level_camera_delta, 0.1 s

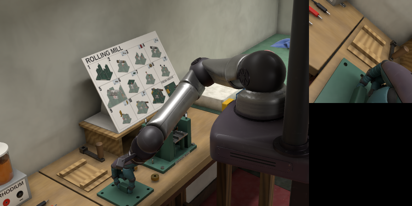R -145 773 1040, 0 100 0, -77 0 63, 17, tips 16 24 124, 18 68 125, 6 44 71, -10 40 63, -21 39 57. Camera 798, -3 42 91, 100 6 0

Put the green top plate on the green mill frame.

R499500499500500500485t503536486i504464483m500500498r500500498l501501498
